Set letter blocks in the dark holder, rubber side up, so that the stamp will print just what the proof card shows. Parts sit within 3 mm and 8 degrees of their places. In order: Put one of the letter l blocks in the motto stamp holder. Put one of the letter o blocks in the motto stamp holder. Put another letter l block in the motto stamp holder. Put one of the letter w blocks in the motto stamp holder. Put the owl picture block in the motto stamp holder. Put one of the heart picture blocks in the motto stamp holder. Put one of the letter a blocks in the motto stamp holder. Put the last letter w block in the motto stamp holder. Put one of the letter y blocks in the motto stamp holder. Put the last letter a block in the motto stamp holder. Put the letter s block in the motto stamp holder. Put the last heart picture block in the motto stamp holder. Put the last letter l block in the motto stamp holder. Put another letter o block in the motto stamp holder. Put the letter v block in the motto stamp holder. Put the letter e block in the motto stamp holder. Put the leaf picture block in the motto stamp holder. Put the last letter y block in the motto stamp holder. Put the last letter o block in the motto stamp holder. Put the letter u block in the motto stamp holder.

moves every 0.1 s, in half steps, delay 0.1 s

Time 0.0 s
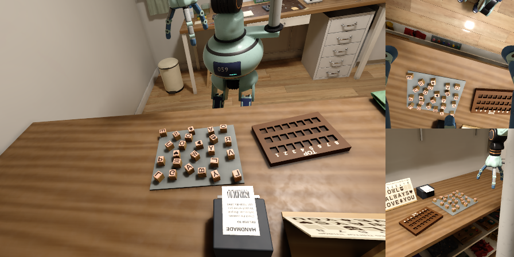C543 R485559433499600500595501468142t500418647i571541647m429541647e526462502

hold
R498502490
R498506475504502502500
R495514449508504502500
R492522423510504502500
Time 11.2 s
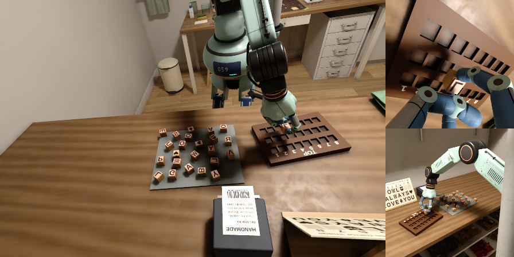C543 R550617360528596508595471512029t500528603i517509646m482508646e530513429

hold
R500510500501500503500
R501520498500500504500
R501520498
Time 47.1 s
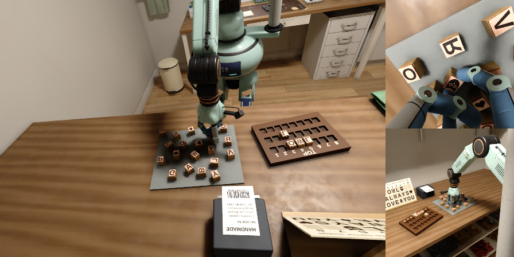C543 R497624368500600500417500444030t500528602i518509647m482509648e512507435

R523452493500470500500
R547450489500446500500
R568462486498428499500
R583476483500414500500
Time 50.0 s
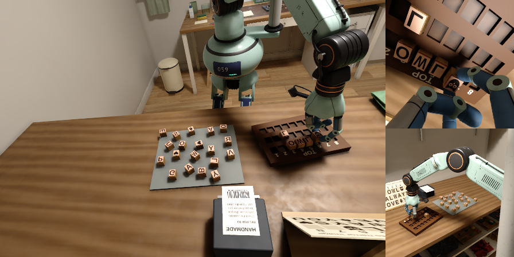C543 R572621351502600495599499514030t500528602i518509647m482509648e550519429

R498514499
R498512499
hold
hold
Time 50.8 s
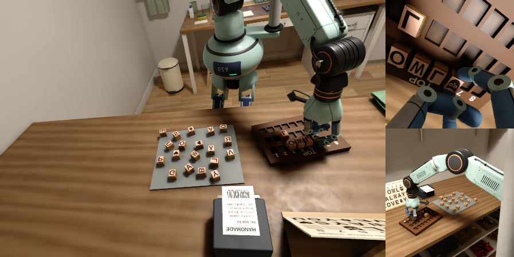C543 R572623351502600495599499514033t500528602i520511647m480511647e550520428

Ri505503500m495503500
Ri499500501m501500500
Ri497498501m503498500
hold
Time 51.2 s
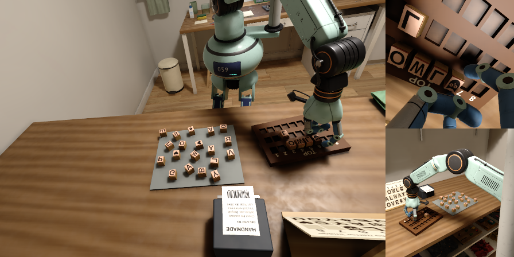C543 R572623351502600495599499514042t500528602i525514647m475514647e550520428

Rm502499500
hold
hold
R497484501500502500500
R488466501500508500500
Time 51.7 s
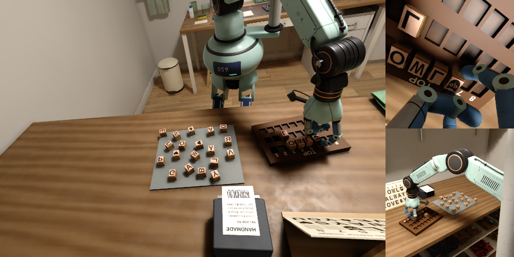C543 R572623351502600495599499514039t500528603i524513647m477513647e550519429

R451464501501524498500
R410474500503540499500
R385480500503550499500
R380486502503554499500
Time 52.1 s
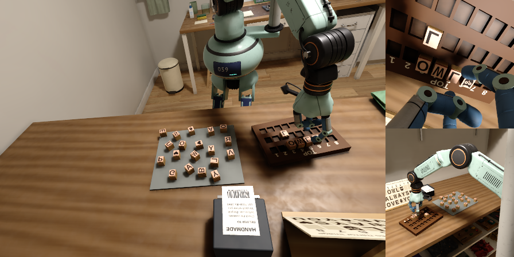C543 R558616351502600495600498492039t500528602i524513647m477513647e541512430

R382490502503554499500
R378492501503554499500
R378494501503552499500
R380494502504552500500
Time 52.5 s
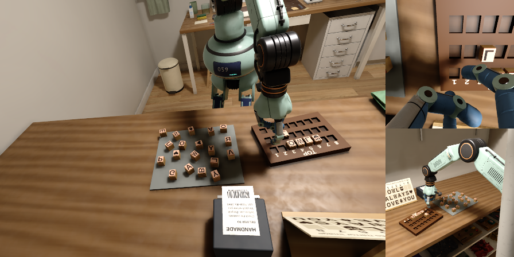C543 R531614352501600496588497452039t500528603i524513647m477513647e527510431

R380496502504552500500
R380496502502554501500
R380496502502554501500
R380498502502552501500
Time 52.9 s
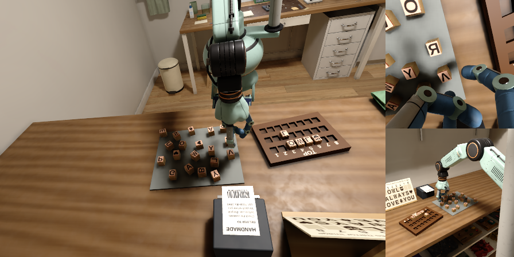C543 R508613353501600498565498424039t500528602i524513647m477513647e518511431

R380500502502552501500
R380502502502554501500
R385504502502552501500
R394508501502546501500
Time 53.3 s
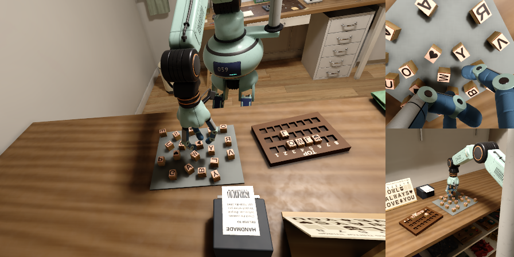C543 R478613354501600499525499403039t500528602i523513647m477513647e502520431

R423514500502534501500
R456516499502520501500
R482508501501510503500
R496502500
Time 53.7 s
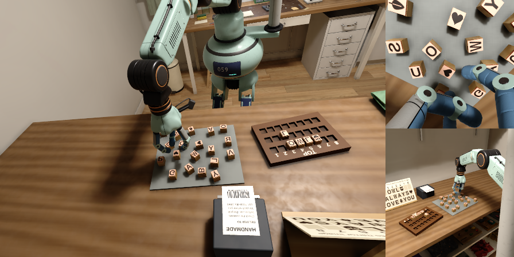C543 R464615354501600500503500400039t500528602i523513647m477513647e496527430

hold
hold
R500514509
R499530517
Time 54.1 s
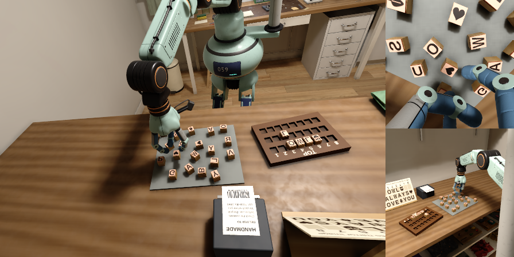C543 R463616354500600500502500400039t500528602i523513647m477513647e496528430

R497534516
R498530510
R498526504
R500522500
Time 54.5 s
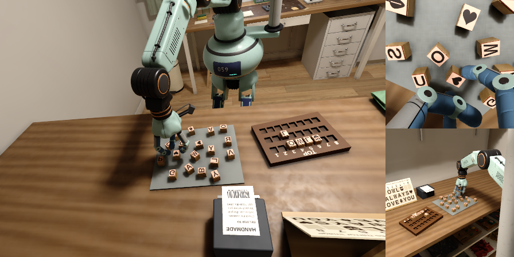C543 R462623357500600500502500400039t500528603i523513647m477513647e495528430

R500512500
hold
R500500500
hold
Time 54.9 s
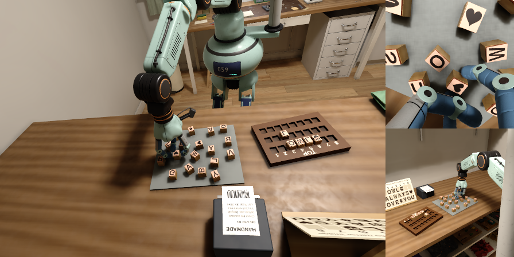C543 R462625357500600500502500400039t500528602i523513647m477513647e495529430

Ri491496500m508495500
hold
hold
Ri497498499
